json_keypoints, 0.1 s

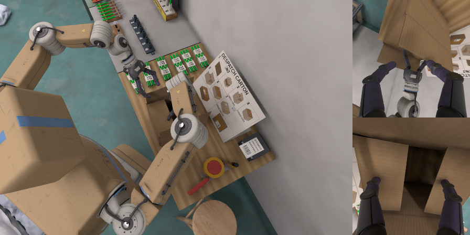R 484 -153 204, 1 0 -100, -90 44 -1, 126, tips 0 -76 146, 0 74 147. L 454 -4 319, -3 -70 -71, 97 15 -19, 66, tips 0 41 146, 0 -41 146. Base. Camera 137 -319 1133, 31 17 -94, 58 -81 4
{"right": {"points": [482.3, -152.7, 323.9, 549.3, -185.0, 204.7, 417.9, -121.1, 203.0], "thumb": [0.0, -75.7, 146.0], "index": [0.0, 74.2, 146.6]}, "left": {"points": [457.3, 80.7, 404.5, 495.5, 3.0, 311.0, 412.4, -10.2, 327.3], "thumb": [0.0, 41.4, 145.9], "index": [0.0, -40.9, 146.5]}, "base": [0.0, 0.0, 0.000]}

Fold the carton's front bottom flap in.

{"right": {"points": [481.6, -153.0, 320.6, 542.1, -182.0, 200.4, 420.7, -123.2, 200.8], "thumb": [0.0, -65.2, 149.3], "index": [0.0, 73.2, 147.2]}, "left": {"points": [466.6, 84.5, 396.7, 503.1, 4.3, 304.6, 420.1, -7.8, 322.1], "thumb": [0.0, 41.5, 146.4], "index": [0.0, -40.3, 146.9]}, "base": [0.0, 0.1, 0.000]}
